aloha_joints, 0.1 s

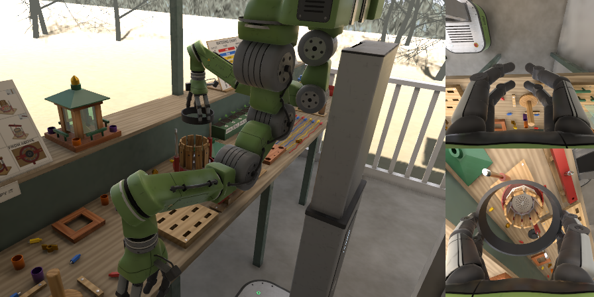R joints -8 -4 82 37 114 154 -26, 529 -138 315, 0 -1 -100, -85 52 0, 126, tips 19 -74 146, 18 72 147, -18 73 147, -18 -74 146. L joints 85 -23 70 62 126 140 -52, 115 580 209, 0 0 -100, 5 100 0, 16, tips 18 16 146, 18 -16 147, -18 -15 147, -18 16 146. Torso joints 812. Base. Camera -243 886 785, 47 -76 -44, -84 -55 5
[1.484, -0.400, 1.219, 1.086, 2.201, 2.442, -0.906, 0.12, 0.018, 0.016, 0.146, 0.018, -0.016, 0.147, -0.018, -0.015, 0.147, -0.018, 0.016, 0.146, -0.132, -0.069, 1.433, 0.643, 1.995, 2.690, -0.458, 1.00, 0.019, -0.074, 0.146, 0.018, 0.072, 0.147, -0.018, 0.073, 0.147, -0.018, -0.074, 0.146, 0.812, 0.000, 0.000, 0.000]

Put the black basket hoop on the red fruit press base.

[1.485, -0.404, 1.232, 1.083, 2.193, 2.454, -0.914, 0.13, 0.018, 0.016, 0.146, 0.018, -0.016, 0.147, -0.018, -0.015, 0.147, -0.018, 0.015, 0.146, -0.176, -0.071, 1.303, 0.716, 2.125, 2.540, -0.313, 0.92, 0.017, -0.044, 0.152, 0.020, 0.023, 0.152, -0.016, 0.022, 0.152, -0.016, -0.021, 0.151, 0.809, 0.000, 0.000, 0.000]
